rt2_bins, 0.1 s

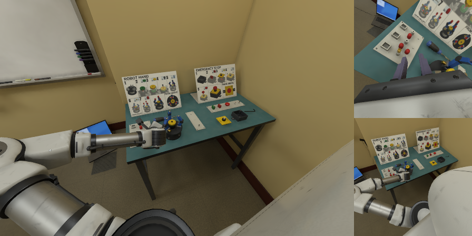R 724 -95 964, 79 2 -61, 43 -73 54, 30. Base. Head -26 41. Camera 246 -37 1453, 68 -33 -65, -44 -90 0

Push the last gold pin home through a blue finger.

0 131 135 128 153 131 103 184 128 128 128 128 128
